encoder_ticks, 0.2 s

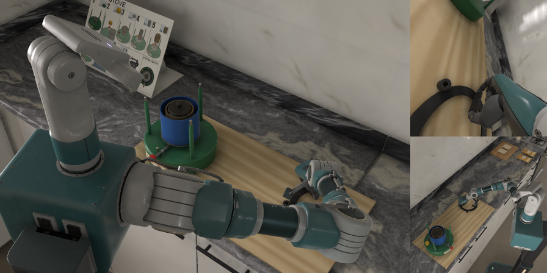R joints 39 66 -65 78 77 -23 -34, 567 -413 30, 20 -27 -94, 80 60 0, 31, tips 15 15 124, 16 77 125, 6 44 66, -10 41 59, -21 40 54. Torso joints 889. Base. Camera -463 -373 1150, 71 20 -68, 26 -96 0
2495,2795,1309,2937,2924,1782,1658,31,15,15,124,16,77,125,6,44,66,-10,41,59,-21,40,54,889,0,0,2048

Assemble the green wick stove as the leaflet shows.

2505,2813,1315,2955,2981,1761,1587,16,17,46,116,19,46,116,6,44,64,-10,41,57,-21,40,52,889,0,0,2048
